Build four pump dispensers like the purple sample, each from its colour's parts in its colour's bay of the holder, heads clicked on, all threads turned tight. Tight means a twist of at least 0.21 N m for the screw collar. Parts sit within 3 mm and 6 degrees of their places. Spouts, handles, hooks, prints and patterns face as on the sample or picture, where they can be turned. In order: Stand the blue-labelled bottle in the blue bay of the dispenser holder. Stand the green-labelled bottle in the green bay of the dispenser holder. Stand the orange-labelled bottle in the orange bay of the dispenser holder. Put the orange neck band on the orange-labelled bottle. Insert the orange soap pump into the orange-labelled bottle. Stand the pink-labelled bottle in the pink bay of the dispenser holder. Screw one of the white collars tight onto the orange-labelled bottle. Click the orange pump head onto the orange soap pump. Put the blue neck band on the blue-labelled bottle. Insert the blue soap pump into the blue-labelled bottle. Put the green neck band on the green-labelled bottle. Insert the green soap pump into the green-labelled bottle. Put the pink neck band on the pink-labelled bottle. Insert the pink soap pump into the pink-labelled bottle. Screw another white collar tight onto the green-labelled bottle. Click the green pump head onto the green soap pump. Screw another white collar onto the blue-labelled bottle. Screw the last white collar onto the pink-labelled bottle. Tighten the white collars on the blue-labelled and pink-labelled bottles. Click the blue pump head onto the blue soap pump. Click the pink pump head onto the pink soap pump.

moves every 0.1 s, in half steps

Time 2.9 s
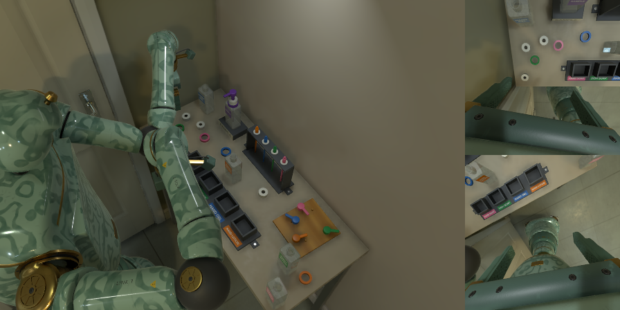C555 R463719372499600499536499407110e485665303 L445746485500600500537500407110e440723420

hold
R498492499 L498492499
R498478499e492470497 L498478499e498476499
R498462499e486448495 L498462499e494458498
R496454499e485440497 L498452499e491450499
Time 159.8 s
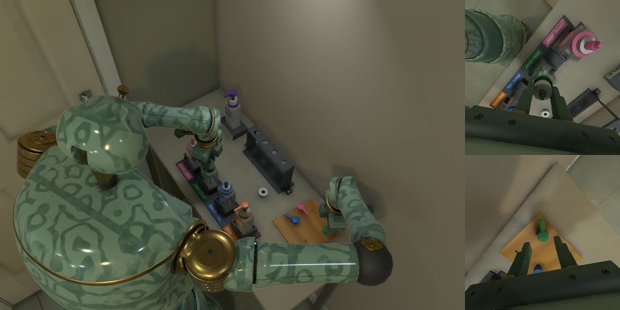C555 R571787385500600500501500400043e565694323 L477767429499600500545500589031e411729450

L500502500498606499500e500532478
L500500500500598500500
L499500497501564498500
L501500498500524500500
L500500500
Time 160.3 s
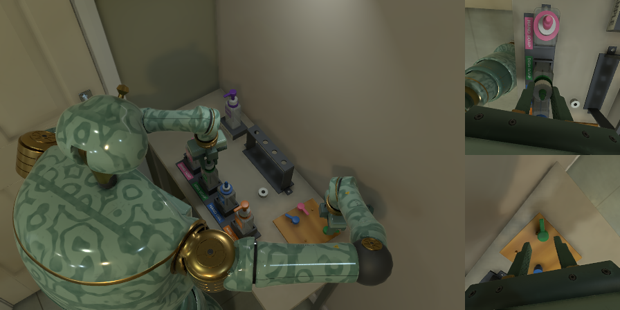C555 R571787385500600500501500400043e565694323 L477767429499600500591500542031e411734446

hold
L498500499499500497512
hold
L500500500
hold
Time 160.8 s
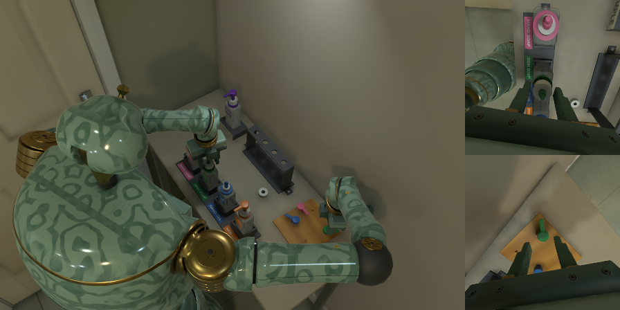C555 R571787385500600500501500400043e565694323 L477767429500600500591500541043e411735446

L500500500500492500500
L498500499500456500500
L498498499500416500500e500480514
L500498500500398500500
L500500500500394500500
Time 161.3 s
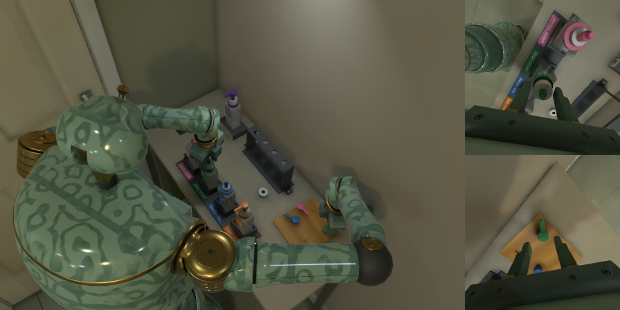C555 R571787385500600500501500400043e565694323 L477767429500600500560500580043e410731449

L500498500500392500500e499472516
L498498499500394500500
L498498499500392500500
L498500499500394500500e498476513
L500498500498394499500
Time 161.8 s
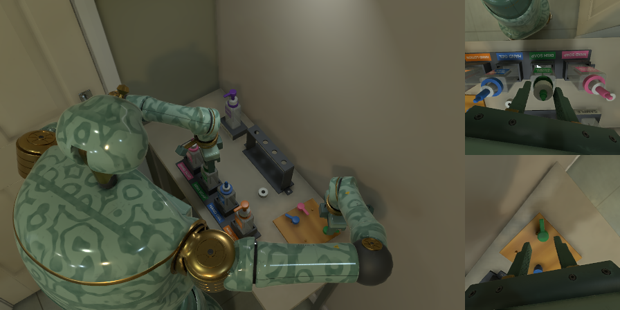C555 R571787385500600500501500400043e565694323 L477767429500600500466500594043e410724453

L500498500498394499500
L498498499500394500500
L498500499500394500500e502478508
L500498500500396500500
L500498500500394500500
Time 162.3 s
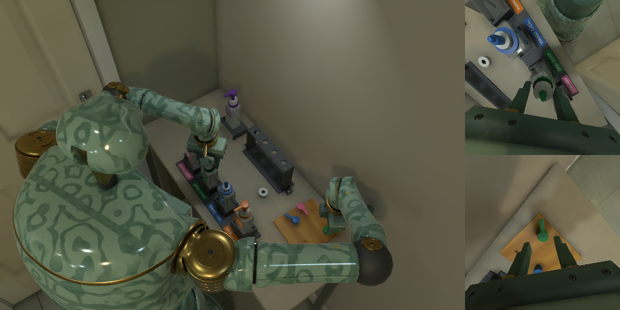C555 R571787385500600500501500400043e565694323 L477767429500600500401500515043e410717456

L500498500500392500500
L498500499500394500500e501480506
L498500499500394500500
L498500499498394499500
L500498500498394499500
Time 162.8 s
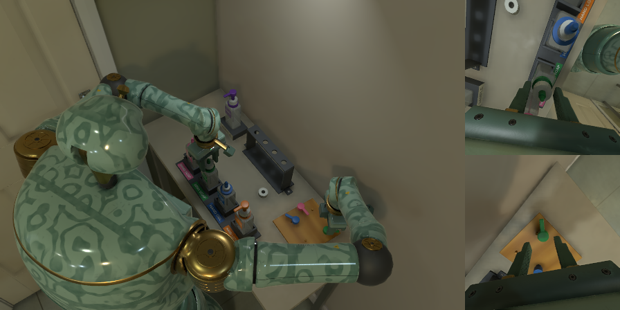C555 R571787385500600500501500400043e565694323 L477767429500600500433500426043e411710458

L500498500500394500500
L500498500500394500500e505478503
L498498499500392500500
L498500499500394500500
L498498499500394500500
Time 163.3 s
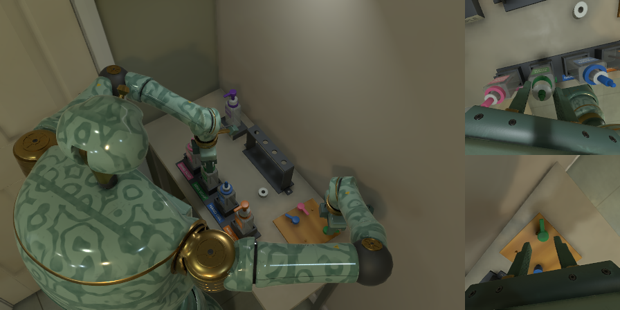C555 R571787385500600500501500400043e565694323 L477767429500600501524501403043e412703459

L498498499498392499500
L498498499498394499500e502480501
L500500500500394500500
L500500500500400500500
L500500500500436500500
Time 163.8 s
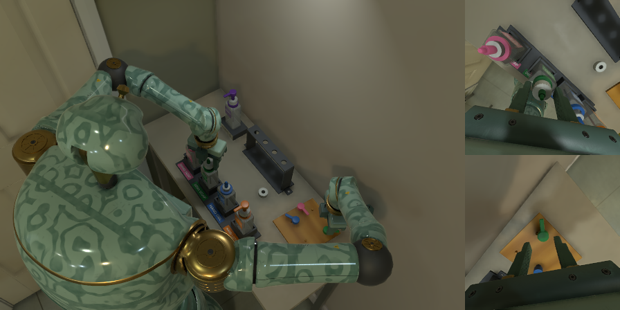C555 R571787385500600500501500400043e565694323 L477767429500600500592500461043e413696459

hold
hold
L498498499500500500477
hold
hold
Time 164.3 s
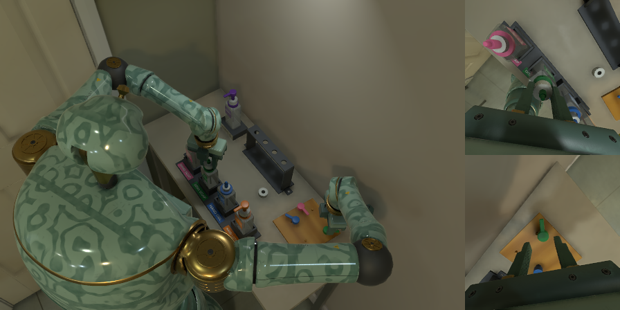C555 R571787385500600500501500400043e565694323 L477767429500600500594500466031e414695459

hold
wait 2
L501500498500548500500
L501500498500594500500
L498500499500612500500
L498500499498612499500e490534500
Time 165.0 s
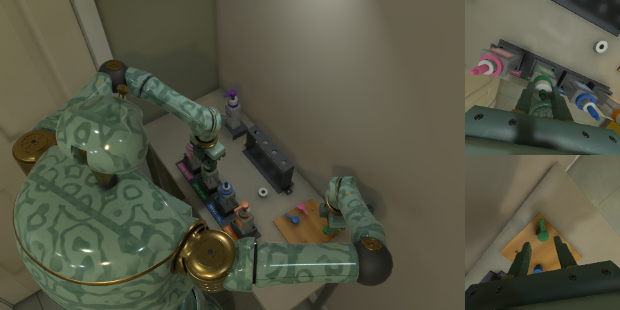C555 R571787385500600500501500400043e565694323 L477767429500600500563501422031e413699459

L500500500498612499500
L500500500500614500500
L501500498500614500500
L501500498500614500500e495532497
L501500498500614500500
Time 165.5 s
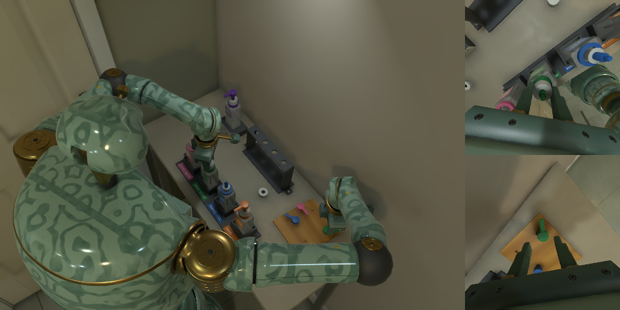C555 R571787385500600500501500400043e565694323 L477768430499600500465500406031e412707458

L498500499498614499500
L499500497499612497500
L499500497501612498500
L501500498500614500500e497532491
L500500500500612500500
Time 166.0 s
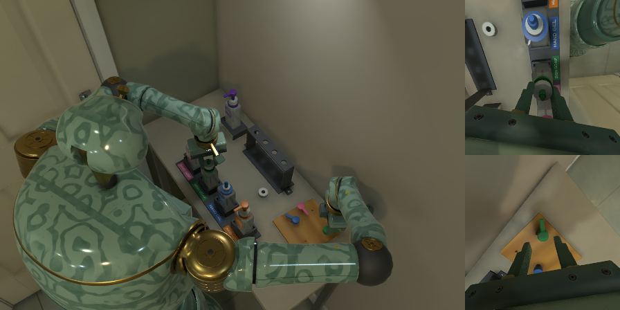C555 R571787385500600500501500400043e565694323 L477768429500600500401500483031e411714457

L500500500498614499500
L500500500498612499500
L501500498501612498500e498532489
L501498498501614498500
L499500497500612500500
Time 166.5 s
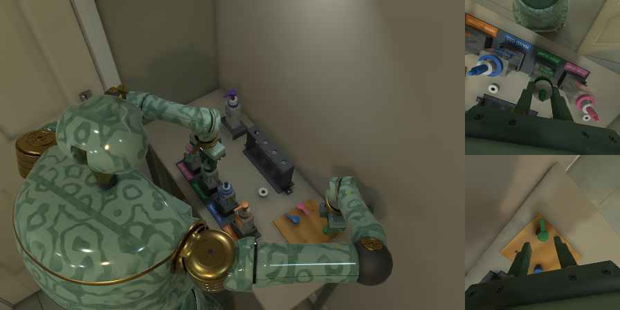C555 R571787385500600500501500400043e565694323 L477768429500600500436499577031e410721454

L498500499498612499500e497532486
L500500500498614499500
L501500498498606499500
L501500498500568500500
hold
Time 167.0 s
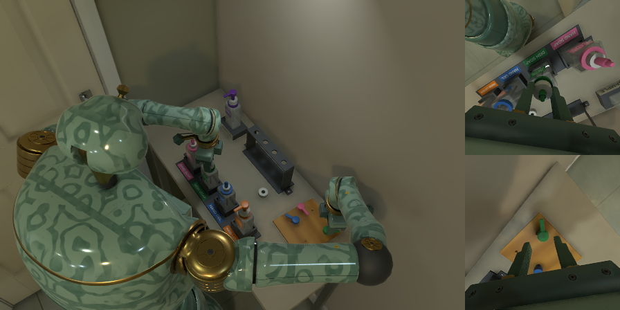C555 R571787385500600500501500400043e565694323 L477768430499600500521500598031e410727451

L498498499498504499500
hold
hold
L501500498500500500512
hold
